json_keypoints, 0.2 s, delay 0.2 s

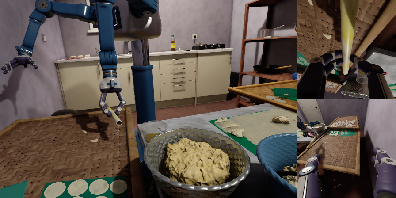R 598 -317 248, 50 78 -37, 84 -55 -3, 126, tips 0 -75 146, 12 74 147, -12 74 147. L 526 309 66, 30 28 -91, -85 51 -12, 14, tips 0 15 145, 12 -17 146, -12 -15 146. Camera 989 829 321, -78 -56 -29, -57 82 -6
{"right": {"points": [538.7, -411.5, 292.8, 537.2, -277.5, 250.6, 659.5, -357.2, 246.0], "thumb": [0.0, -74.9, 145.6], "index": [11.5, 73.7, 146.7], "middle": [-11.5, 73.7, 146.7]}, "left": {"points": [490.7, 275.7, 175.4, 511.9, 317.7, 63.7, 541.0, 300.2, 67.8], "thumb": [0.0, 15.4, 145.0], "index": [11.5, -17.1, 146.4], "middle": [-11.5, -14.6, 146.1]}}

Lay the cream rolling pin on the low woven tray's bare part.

{"right": {"points": [538.7, -411.3, 292.6, 537.1, -277.2, 250.5, 659.5, -356.8, 245.9], "index": [11.5, 73.6, 146.8], "middle": [-11.5, 73.6, 146.8]}, "left": {"points": [495.9, 250.1, 132.4, 528.2, 284.2, 21.5, 543.9, 272.0, 24.2], "thumb": [0.0, -2.3, 137.0], "index": [11.5, -1.2, 140.4], "middle": [-11.5, -1.1, 140.7]}}
